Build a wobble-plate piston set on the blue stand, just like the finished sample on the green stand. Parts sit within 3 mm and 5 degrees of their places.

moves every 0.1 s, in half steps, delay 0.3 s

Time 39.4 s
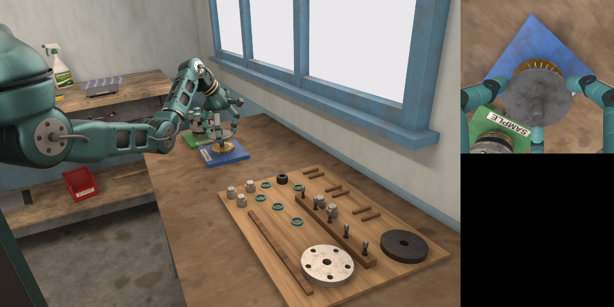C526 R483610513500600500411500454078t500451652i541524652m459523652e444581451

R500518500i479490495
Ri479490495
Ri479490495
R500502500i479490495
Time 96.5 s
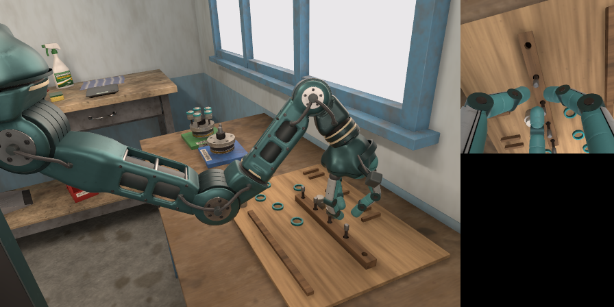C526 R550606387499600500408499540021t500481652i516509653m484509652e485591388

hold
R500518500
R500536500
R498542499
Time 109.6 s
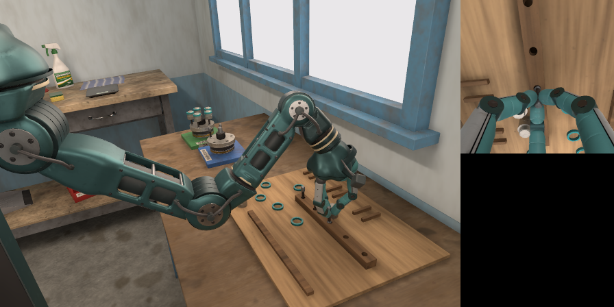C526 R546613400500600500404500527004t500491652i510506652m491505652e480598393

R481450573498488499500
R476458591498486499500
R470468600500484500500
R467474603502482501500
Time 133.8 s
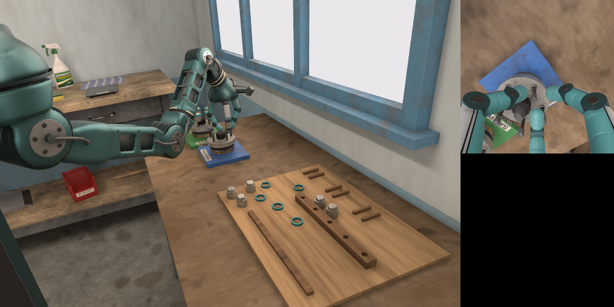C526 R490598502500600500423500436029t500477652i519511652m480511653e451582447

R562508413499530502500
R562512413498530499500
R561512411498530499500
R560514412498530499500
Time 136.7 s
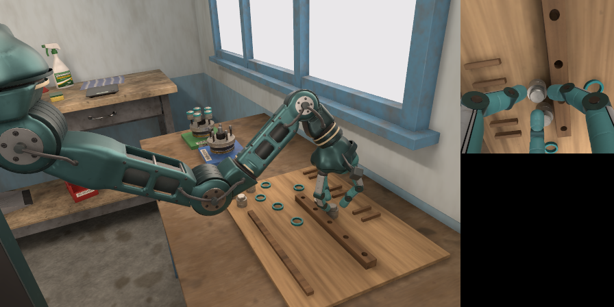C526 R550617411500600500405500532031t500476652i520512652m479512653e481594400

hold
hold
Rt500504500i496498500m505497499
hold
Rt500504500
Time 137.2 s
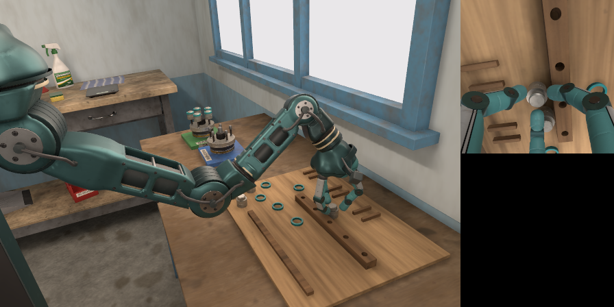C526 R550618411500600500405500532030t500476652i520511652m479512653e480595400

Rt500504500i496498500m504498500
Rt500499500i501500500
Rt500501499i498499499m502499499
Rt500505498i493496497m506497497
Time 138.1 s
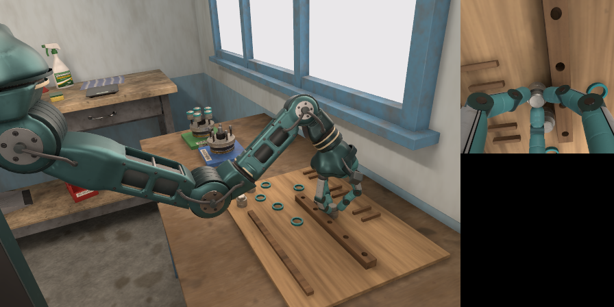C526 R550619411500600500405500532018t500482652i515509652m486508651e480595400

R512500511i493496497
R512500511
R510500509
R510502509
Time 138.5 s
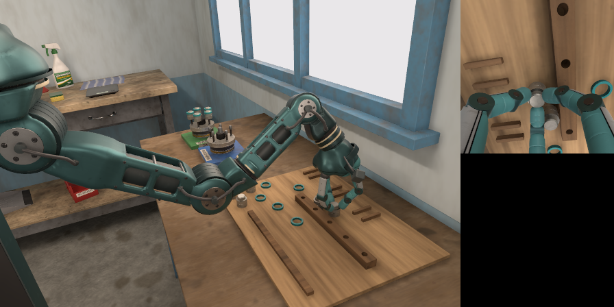C526 R552618413500600500405500532016t500482652i514508651m486508651e481594401

R508502508
hold
Rm506496497
Rt500507497i493495497m507495497
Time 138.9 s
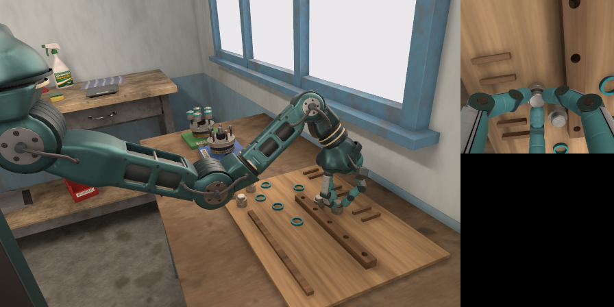C526 R555618415500600500405500532016t500483652i514508651m487508651e482591402

Ri494495497m506495497
Rt500503499i497498499m503498499
Rt500499500i500500499m500500499
Ri501501500m499501500
Rt500498500i502501500m499501500
Rt500498500i502501500m498501500
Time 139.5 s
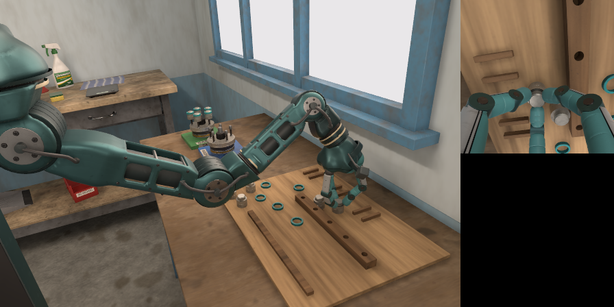C526 R555618415500600500405500532016t500482652i514508651m486508651e483591402

Rt500497500i502501500m498501500
Rt500493500i506504500m493504500
Ri506504501m493504501
hold
hold
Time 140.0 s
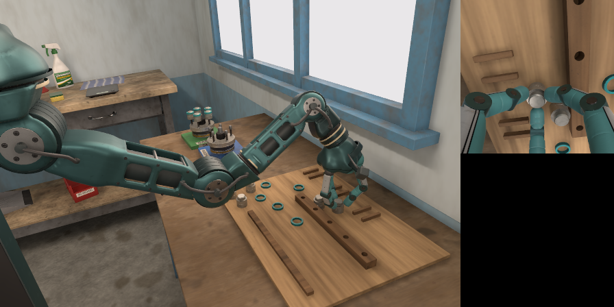C526 R555619415500600500405500532023t500479652i517510651m484509651e482591402

hold
hold
R500500500500488500500
R500502500500476500500
R500510500500478500500
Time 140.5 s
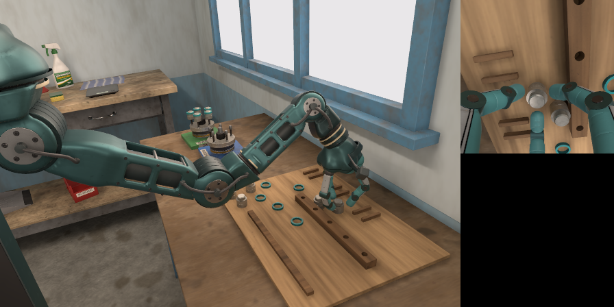C526 R555619415500600500405500532036t500473652i522513652m477513652e482591402

R500514500500486500500
R500512500
hold
hold
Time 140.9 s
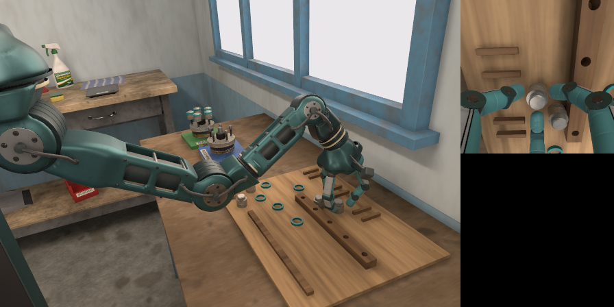C526 R555620416500600500402500519036t500473652i522513652m477513652e482592401

hold
Rt500504500i496498500m504498500
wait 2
Rt500504500i496498500m504498500
Rt500504500i496498500m504498500
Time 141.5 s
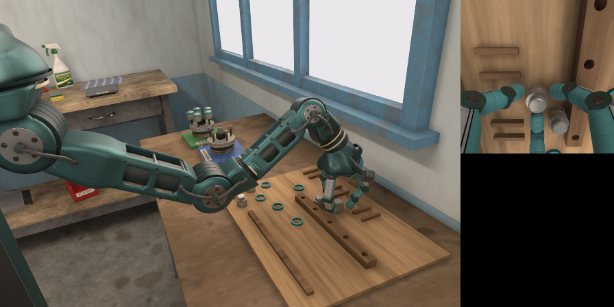C526 R555621416500600500402500518035t500474652i522513652m478513652e481593401

Ri496498500
Rt500501500i499499500m501500500
Rt500505498i493496497m506496497
Rt500510496i487492493m512493494
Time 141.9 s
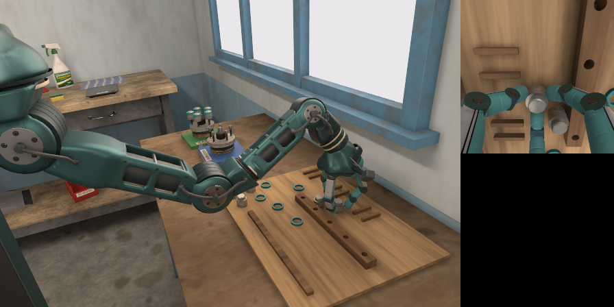C526 R555621416500600500402500518026t500478652i518510653m482510652e481593401

Rt500513494i483490490m516491491
R500494500
R500484500
R498472506500498500500
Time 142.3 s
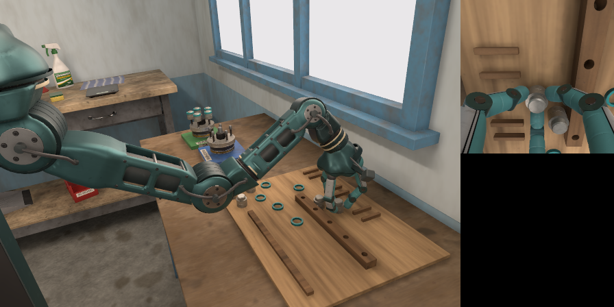C526 R555621416500600500402500518023t500479652i517510652m484509652e481593401

R494460515
R486452531500494500500
R478450552500492500500
R469454572500488500500
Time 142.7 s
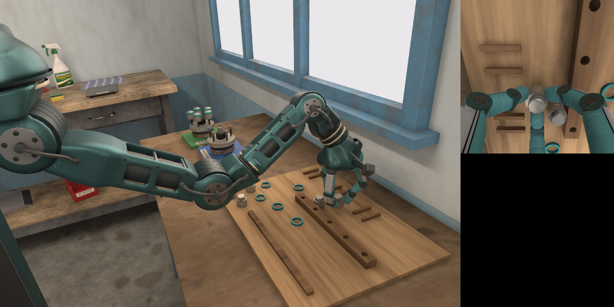C526 R555617417500600500402500517022t500480652i517510652m484509652e482592401

R461456585500486500500
R455464592499486502500
R452468595500486500500
R450472594500484500500
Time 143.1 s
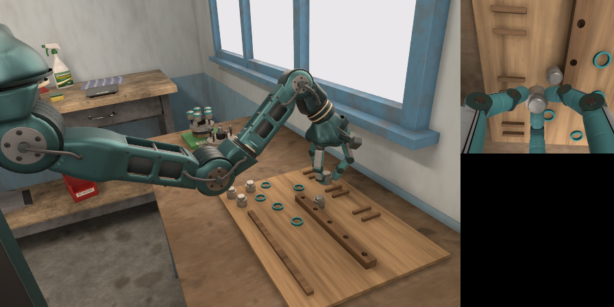C526 R550607429500600500401500510022t500480652i517510652m484509652e483587408

R448474594502484501500
R446478593502484501500
R443482592500484500500
R441482590499484502500
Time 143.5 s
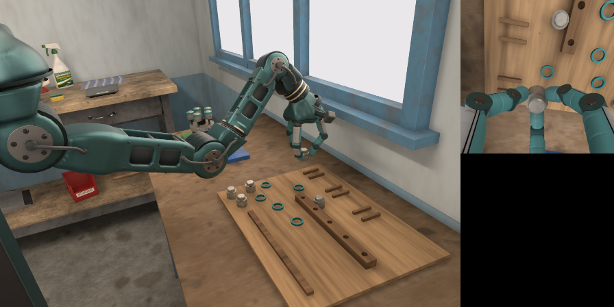C526 R539600450500600500400500499022t500480652i517510652m484509652e479583420

R439484589499484502500
R439484589502484501500
R437486589502484501500
R435486588500482500500
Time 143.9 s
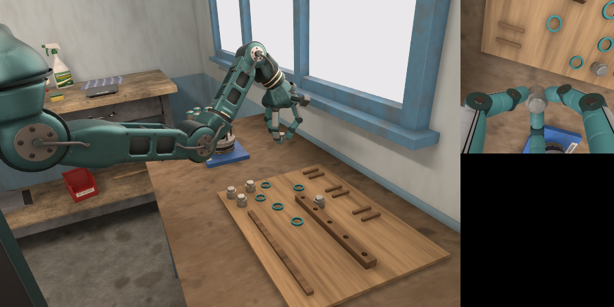C526 R527596470500600500401500487022t500480652i517510652m484509652e472579431

R432490586500482500500i485490491m514492492
R431490583502484501500
R429490583502484499500
R430492579500484500500i485490492
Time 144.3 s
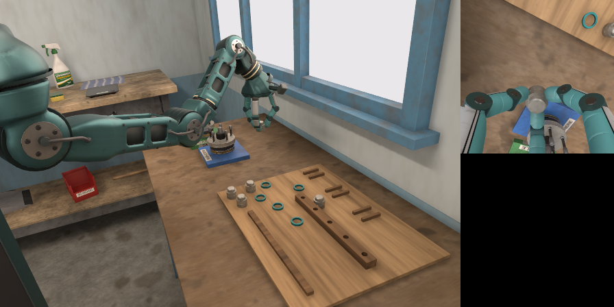C526 R514593490500600499403499474022t500480652i517510652m484509652e464573441

R433494573500486500500
R443498559502488501500
R461504539502490501500i485490492m513492493
R478504521i485490492m513492493
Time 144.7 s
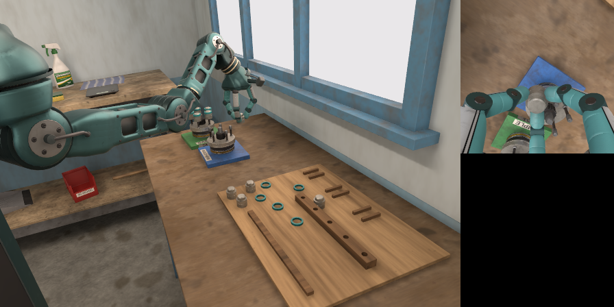C526 R499591508500600499407499463022t500480652i517510652m484509652e455566450

R492502508i485490492m513492493
Ri485490492m513492493
Ri485490491m513492493
Ri485490491m513492493
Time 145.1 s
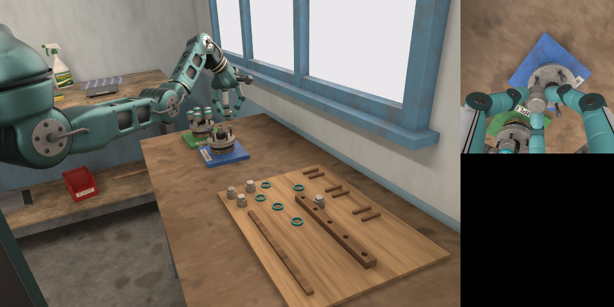C526 R491592516500600500410500457022t500480652i517510652m484509652e450562454

R502506499i485490492m513492493
R503516497i485490492m513491493
R501522496t500513494i485490492
R501522498i485490492
R500518500i485490492m513491493
R500516500i485489491m513491493
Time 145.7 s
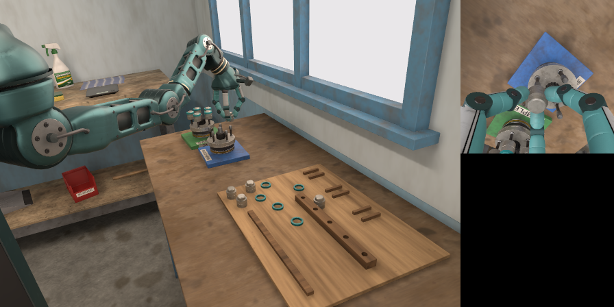C526 R492593516500600500409500458022t500480652i517510652m484509652e450563454

R500516500i485489491m513491493
R500516500i485489491m513491493
R500514500i485489491m513491493
Ri485489492m513491493
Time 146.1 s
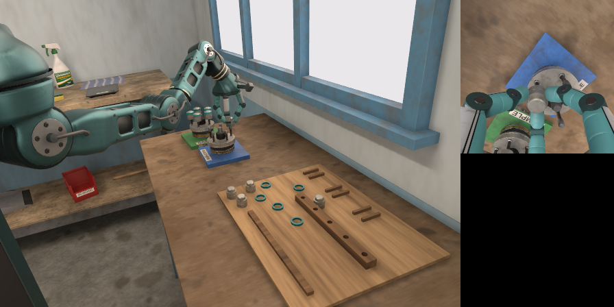C526 R492598515500600500409500458022t500480652i517510652m484509652e449566453

Ri485489492m513491493
Ri486489492m513491493
Ri485489491m513491493
Rt500506497i492494496m507496497
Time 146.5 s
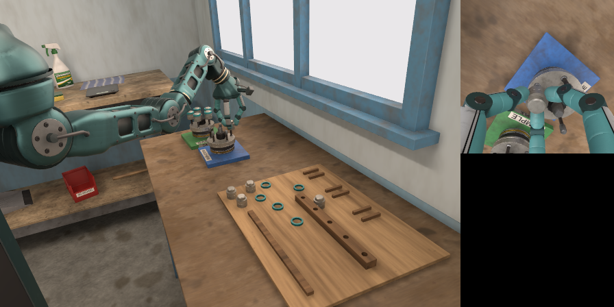C526 R492600516500600500409500458022t500480652i517510652m484509652e449568453

Rt500499500i499500500m501500500
Ri501500500m499500500
Rt500499500i501501500m499501500
Rt500498500i502501500m498501500
Rt500497500i502501500m498501500
Ri502501500m498501500
R500498500t500499500i502501500m498501500
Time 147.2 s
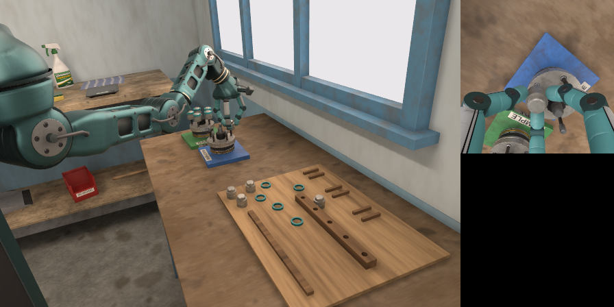C526 R492600515500600500409500458026t500478652i518511653m482510652e449568453

Ri502501500m498501500
Rm498501500
hold
Rt500499500
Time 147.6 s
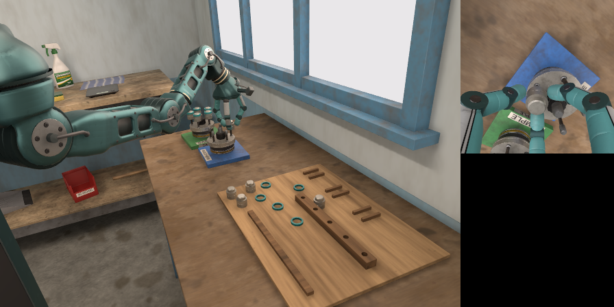C526 R492600515500600500409500458031t500475652i521512653m480511652e449568453

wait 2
R501480498t500502500i497498499m502499500
R504462493t500506498i493496497m506496497
R515456473500504500500t500501500i498499500m501499500
R530462450500506500500i501501501
R544478429500510500500t500498501
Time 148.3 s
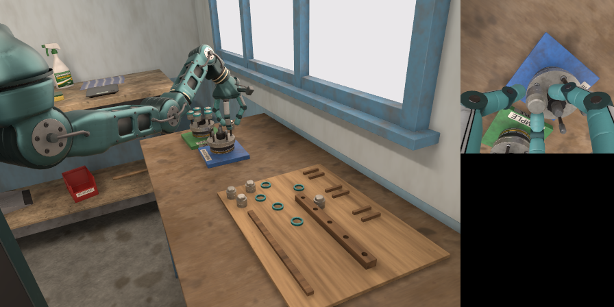C526 R492599515500600500409500458033t500475652i521512652m479512652e449567453

R551492416500512500500m498501501
R554504411498514499500
R552510412498514499500
R552516412498514501500
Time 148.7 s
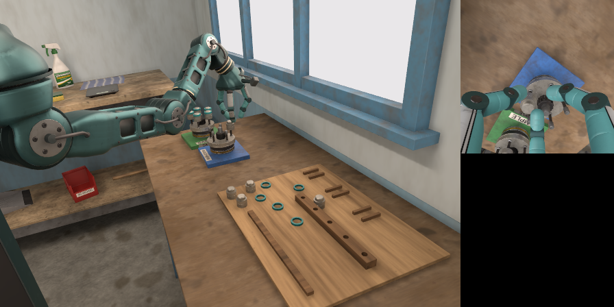C526 R497591506500600501408500462029t500476652i520511652m480511652e454569450

R552520412499516502500
R552520412500516500500
R552520412498516499500
R552522414498516499500
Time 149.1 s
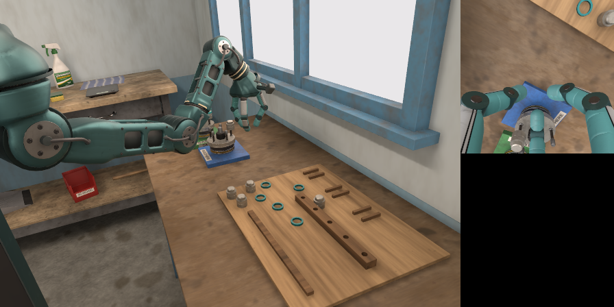C526 R508593486500600500404500472031t500476652i520512653m479512652e461579441

R552524414498518499500
R552524414500518500500
R552524414500518500500
R552524414500516500500
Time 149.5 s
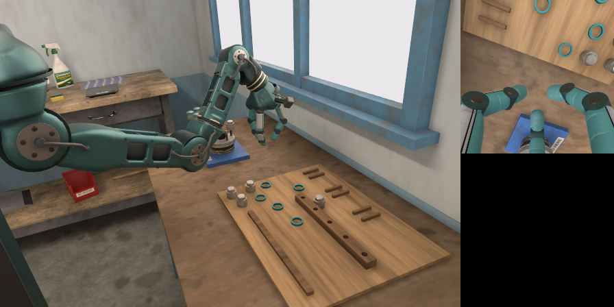C526 R519598467500600500401500484031t500476652i520512653m479512652e468586431

R552524414498516499500
R552522414498518499500
R552520414500518500500
R548516420500518500500
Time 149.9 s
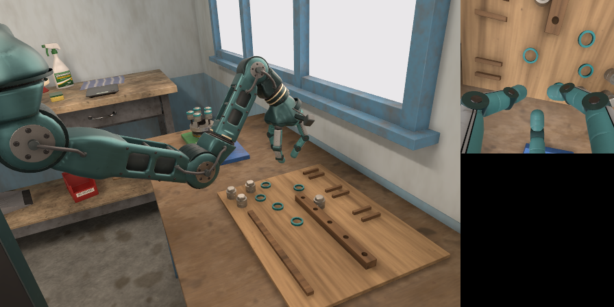C526 R530603448500600500400500497031t500476652i520512653m479512652e473591420

R541514430500516500500
R530514450500512500500
R518514470
R507508487499502498500
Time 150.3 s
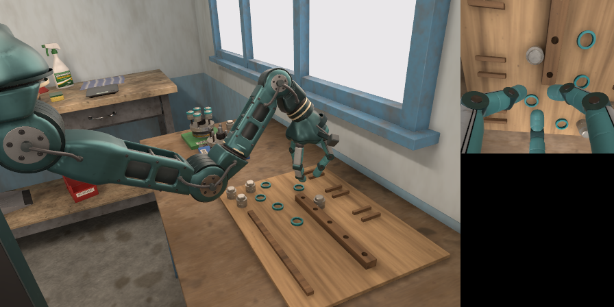C526 R541607429500600500401500510031t500476652i520512653m479512652e478593409

hold
hold
hold
R502522501
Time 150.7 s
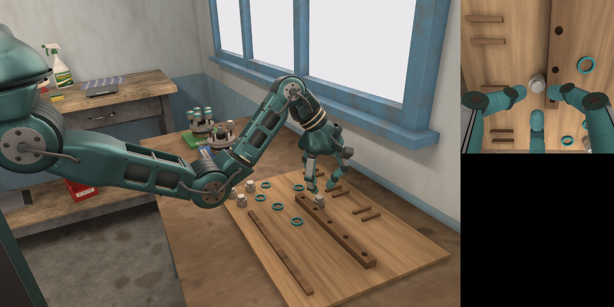C526 R545610421500600500401500516031t500476652i520512653m479512652e480593405

R502542501
R500538500
R500522500
R500514500
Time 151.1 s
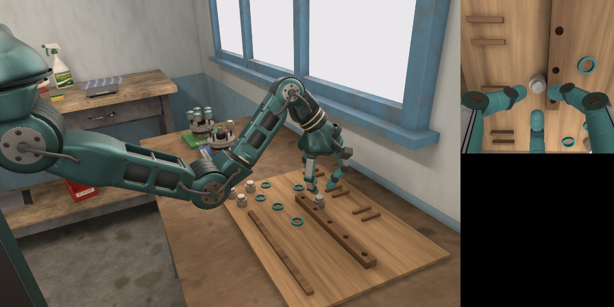C526 R545612422500600500401500516031t500476652i520512653m479512652e479594405

R500512500
R500508500
hold
hold
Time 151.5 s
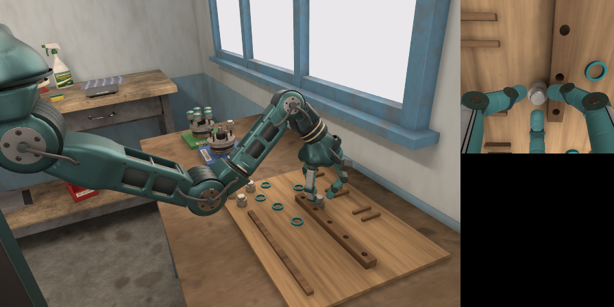C526 R545618422500600500401500516031t500476652i520512653m479512652e477597404

Rt500504500i496498500m504498500
hold
Rt500504500m504497500
Rt500504500i496498500m504497500
Rt500504500i496498500m504497500
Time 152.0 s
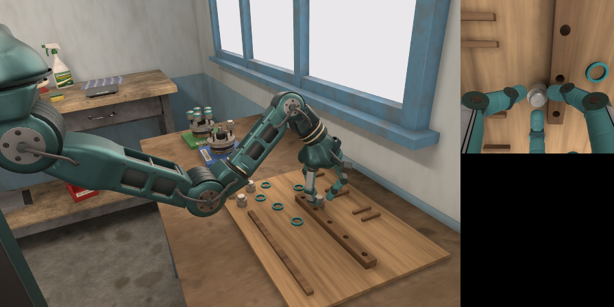C526 R545618421500600500401500516030t500477652i520511652m480512652e477598404

Rt500504500m505497500
Rt500501499i499499499m502499499
Rt500505498i494496497m506496496
R504504501t500505497i493496496m507496495
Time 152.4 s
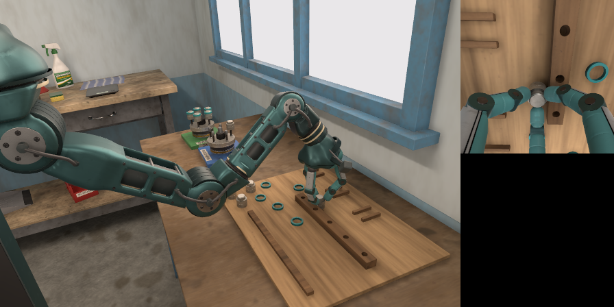C526 R545618421500600500401500516020t500482652i516509652m485509653e477597404

R507500504
R511500505t500506497i492495496m506496497
R515500506t500507497i491495496m508496497
R515500506t500508497i490494495m509495496
R514500504t500509496m510494495
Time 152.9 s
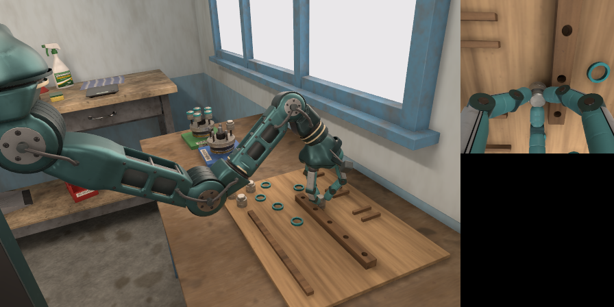C526 R546618422500600500401500516017t500483652i515509652m487508651e477597404

R514502504i488493494m511494494
R513502505t500510495i487492493m512493493
R511502505
hold
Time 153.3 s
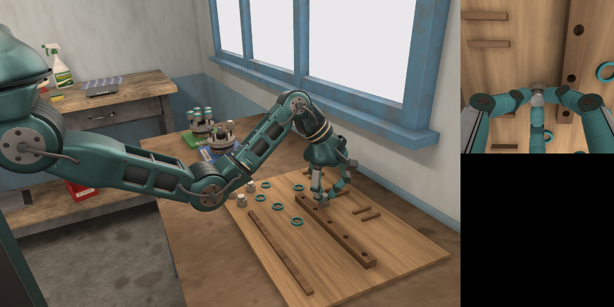C526 R549618423500600500401500516016t500483652i515509652m487508652e479594405

hold
hold
Rt500505498i494496497m506497497
Rt500501500i499500500m501500500
